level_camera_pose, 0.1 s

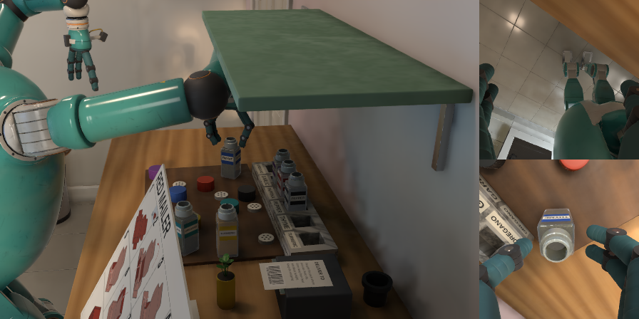R -27 503 1297, 0 100 -1, -92 0 38, 56, tips 0 -37 145, 12 36 147, -12 36 147. L -446 397 1498, 0 100 0, 60 0 -80, 126, tips 0 75 145, 12 -74 147, -12 -74 147. Base. Camera 617, 0 40 92, 100 0 0
R493626574500600499408500538056t500500500i500500500m500500500 L389599624500600500560500420126t500500500i500500500m500500500 B500500500

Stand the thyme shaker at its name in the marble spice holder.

R494628574500600499408500539057i500501500m500501500 L389599625
